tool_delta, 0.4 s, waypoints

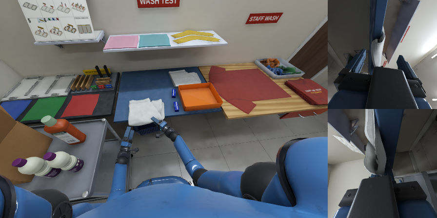R -86 741 474, -75 0 66, 0 100 0, 14. L -255 760 388, 15 -22 96, 2 -97 -22, 92. Base. Head -6 52. Camera 1532, 0 79 62, 100 0 0

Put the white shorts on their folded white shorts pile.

R500500500500500500486 L500498528498500501500 B500500500 E500500
